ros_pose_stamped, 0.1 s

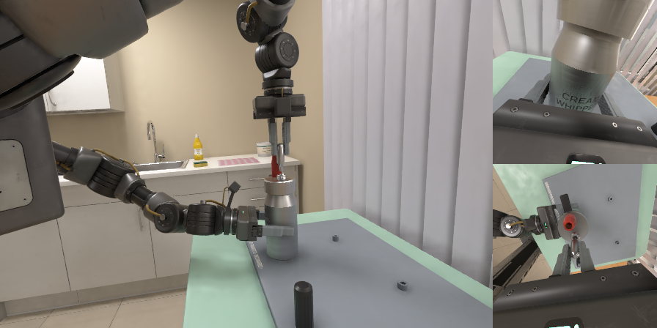R 525 -286 279, 0 0 -100, 63 -78 0, 16. L 545 -282 91, 55 -83 -12, -84 -55 0, 79. Base. Camera 12 -521 339, 83 53 -16, 53 -84 -6
right_pose: {position: {x: 0.5249, y: -0.2864, z: 0.2793}, orientation: {x: -0.943, y: -0.334, z: 0.000, w: 0.001}}
right_gripper: {position: 0.0165}
left_pose: {position: {x: 0.5448, y: -0.2823, z: 0.0905}, orientation: {x: 0.659, y: -0.355, z: 0.583, w: 0.315}}
left_gripper: {position: 0.0792}
base: {forward: 0.0000, left: 0.0000, turn_left: 0.000}

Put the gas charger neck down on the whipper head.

right_pose: {position: {x: 0.5251, y: -0.2866, z: 0.2735}, orientation: {x: -0.943, y: -0.334, z: 0.000, w: 0.001}}
right_gripper: {position: 0.0001}
left_pose: {position: {x: 0.5449, y: -0.2825, z: 0.0903}, orientation: {x: 0.660, y: -0.355, z: 0.582, w: 0.314}}
left_gripper: {position: 0.0693}
base: {forward: -0.0001, left: 0.0000, turn_left: 0.000}
